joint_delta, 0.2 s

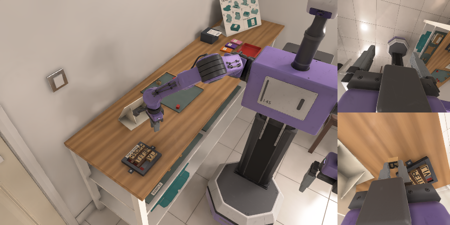R joints 120 -3 -48 112 82 -53 131, 362 -498 88, -1 0 -100, 44 90 0, 25. L joints 146 8 26 56 19 -117 55, 573 191 469, 0 0 -100, 0 -100 0, 94. Torso joints 780. Base. Camera 1018 36 1033, -58 -40 -71, -57 82 0

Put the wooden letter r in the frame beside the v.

R467458532383466462551495 B500500500
